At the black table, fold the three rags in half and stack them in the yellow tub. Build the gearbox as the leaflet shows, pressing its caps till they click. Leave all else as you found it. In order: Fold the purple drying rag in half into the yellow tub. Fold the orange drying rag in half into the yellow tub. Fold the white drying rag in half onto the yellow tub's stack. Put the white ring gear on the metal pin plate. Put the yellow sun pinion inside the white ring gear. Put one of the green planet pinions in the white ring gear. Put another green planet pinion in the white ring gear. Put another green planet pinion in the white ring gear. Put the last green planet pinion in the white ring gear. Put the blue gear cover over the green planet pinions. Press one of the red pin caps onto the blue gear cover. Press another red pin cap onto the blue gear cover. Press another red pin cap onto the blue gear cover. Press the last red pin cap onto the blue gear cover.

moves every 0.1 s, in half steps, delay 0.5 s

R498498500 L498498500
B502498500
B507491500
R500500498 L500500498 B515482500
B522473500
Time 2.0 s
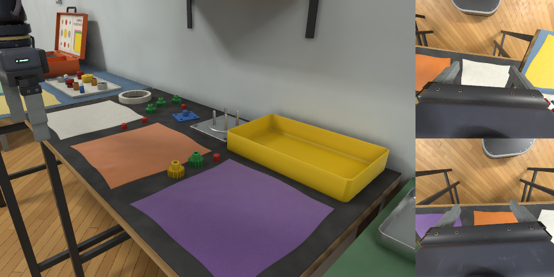C524 R424546363500600500429500571110e392444305 L373535433500600500430500571110e303445416

B529465500
B534458500
B538453500
B541449500
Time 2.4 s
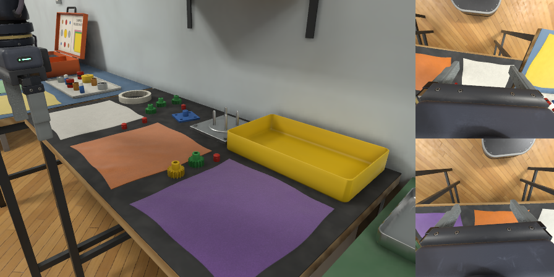C524 R426545363500600500429500571110e394444305 L375535433500600500430500571110e305445416

B543447500
B543446500
B542448500
B540451500
